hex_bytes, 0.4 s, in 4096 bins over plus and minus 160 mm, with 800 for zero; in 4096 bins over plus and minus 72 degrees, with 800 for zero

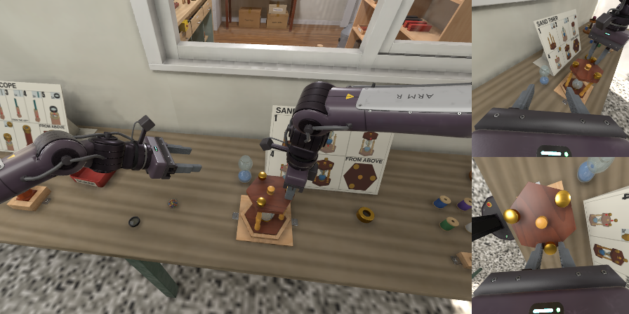R 153 509 347, 0 100 0, 32 0 95, 32. L -122 444 404, 74 53 41, 48 0 -88, 64. Base. Head 6 47. Camera 1518, 0 73 68, 100 0 0

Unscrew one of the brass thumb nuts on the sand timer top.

8037FA7FF8037F9DB1B648008008008008008006BD800800800800800
